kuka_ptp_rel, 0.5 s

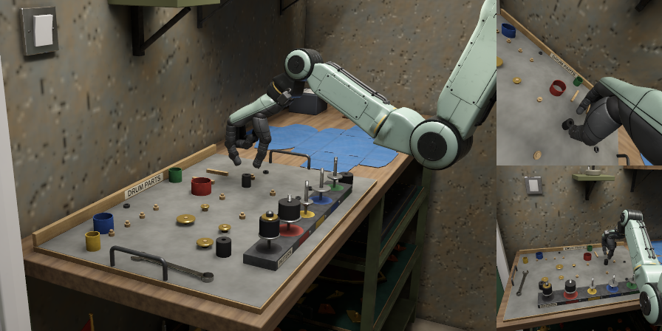R joints 0 14 102 9 -80 -14, 655 52 79, 0 0 -100, 97 26 0, 16, tips 20 32 148, 20 80 150, 8 53 90, -13 48 80. Torso joints 711. Base. Camera -164 1154 514, 57 -76 -31, -80 -60 1

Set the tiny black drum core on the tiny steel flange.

PTP_REL {A1 0.05, A2 -1.38, A3 -4.13, A4 0.23, A5 5.43, A6 -0.97}
GRIP(16.1)
